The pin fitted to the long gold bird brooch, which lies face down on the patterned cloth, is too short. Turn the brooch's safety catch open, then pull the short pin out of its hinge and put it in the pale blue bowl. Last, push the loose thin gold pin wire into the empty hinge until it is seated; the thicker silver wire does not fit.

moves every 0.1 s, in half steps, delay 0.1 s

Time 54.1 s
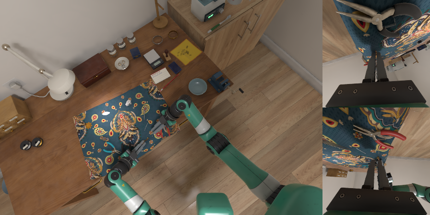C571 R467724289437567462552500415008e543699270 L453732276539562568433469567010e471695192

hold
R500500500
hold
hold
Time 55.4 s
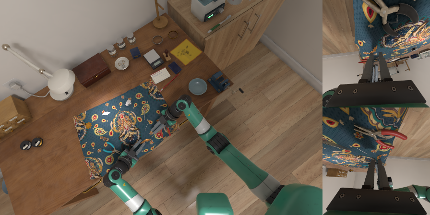C571 R467724289437567462552500415008e543699270 L452729276533567566420483557014e472696192

L494494502485482481500
L496496502487488481500
hold
hold
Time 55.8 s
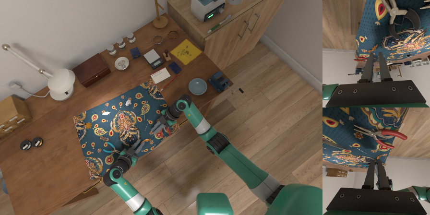C571 R467724289437567462552500415008e543699270 L451728277531570564412496547014e472693194

hold
hold
hold
R502514496500498500503 L519502509500498498486
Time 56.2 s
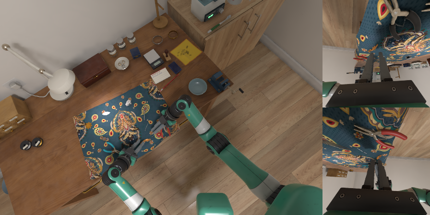C571 R467724289437567462552500415008e543699270 L451728277532571563411499546014e471691194

R503528490500496500503 L537504520502498498500
R505538488500494498503 L556508529504496498500
R505538486502494498497 L564510532504496498500
R503530490 L556514531504496498500
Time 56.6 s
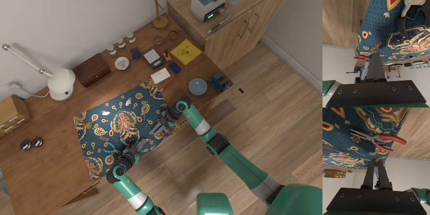C571 R467728288438567460554500416011e544701269 L456728279532570564410500544000e474694195

R502522492 L542518528504496498500
R500514496 L525518521
R500508498500498500500 L515518513
hold
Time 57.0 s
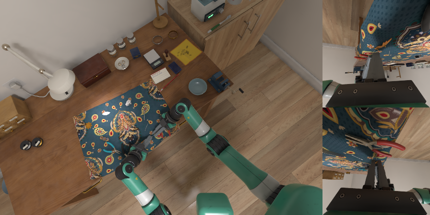C571 R467731286439568460555500416006e544703268 L463731283531568566409500543000e479700196

L502508504
hold
hold
hold
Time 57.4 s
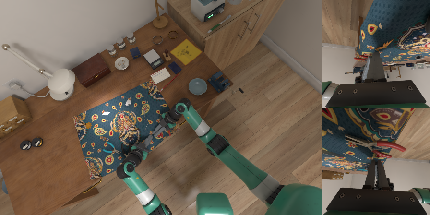C571 R467731286439568459555500417006e544703268 L463732284531568566409500542000e479701196

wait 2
L500504500
L500506500
L500508500
L500508500
hold
